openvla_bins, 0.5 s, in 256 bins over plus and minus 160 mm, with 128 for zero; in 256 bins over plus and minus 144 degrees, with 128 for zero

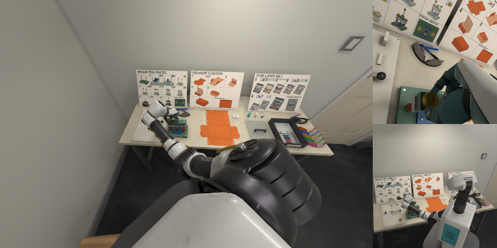R -114 -31 839, -1 63 77, 47 -68 56, 11, tips 13 28 124, 16 64 124, 6 44 69, -10 40 61, -21 40 56. Base. Head -41 51. Camera 763, 0 -63 -78

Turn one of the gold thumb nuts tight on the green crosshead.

127 128 128 128 136 138 36 126 116 131 128 138 131 128 128 129 128 128 128 128 128 128 128 128 128 128 128
